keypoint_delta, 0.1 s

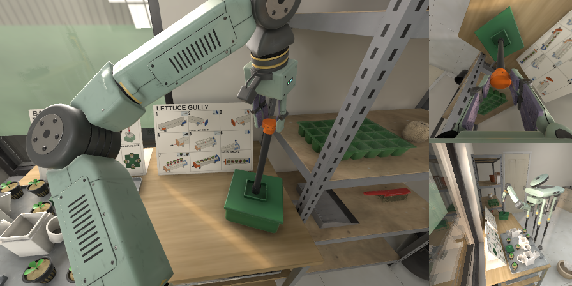R 137 208 378, 25 94 23, -69 0 72, 38. Base. Head -18 36. Camera 1363, 0 59 81, 100 0 0

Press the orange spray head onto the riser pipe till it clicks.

R500499500494500506506500493 B500500500
